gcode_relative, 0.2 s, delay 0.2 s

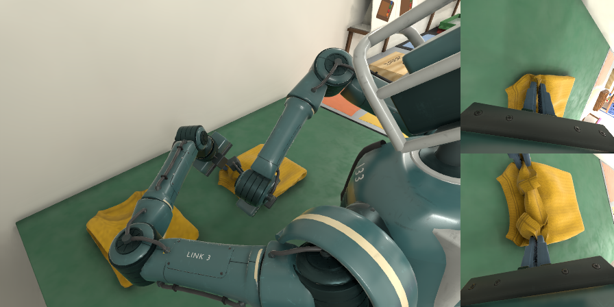R 361 31 39, 37 -54 -75, 0 -81 58, 4. L 519 29 45, 14 -58 -80, -1 -81 59, 6. Base. Camera -35 467 638, 61 -50 -62, -64 -76 -1

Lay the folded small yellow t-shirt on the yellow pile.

T1 G91 G1 X0.5 Y1.0 Z0.7 A-0.2 B-0.1 C0.0 S21.5
T2 G91 G1 X-0.6 Y0.9 Z1.0 A0.0 B0.0 C0.0 S23.9
